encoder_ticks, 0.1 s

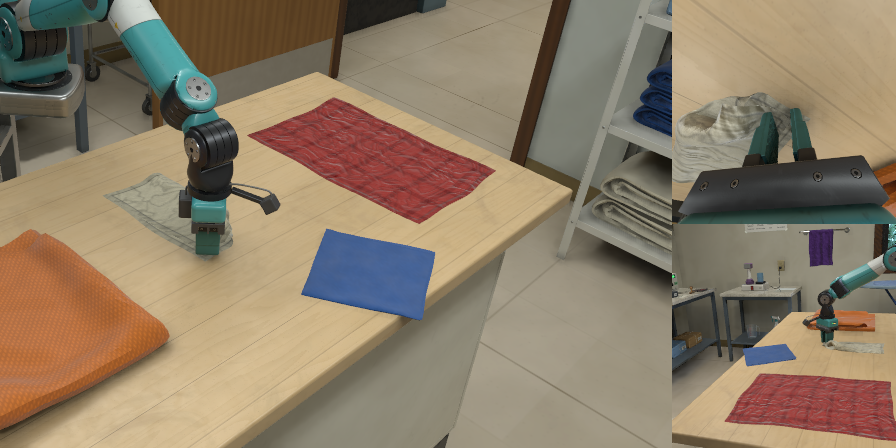R joints 51 54 73 0 53 -52, 596 -543 17, 0 1 -100, 3 -100 -1, 18. Torso joints 643. Camera 630 -1671 823, 13 82 -55, 99 -8 12
2623,2665,2877,2044,2652,1459,18,643

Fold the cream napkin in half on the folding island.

2630,2686,2832,2050,2675,1447,18,643
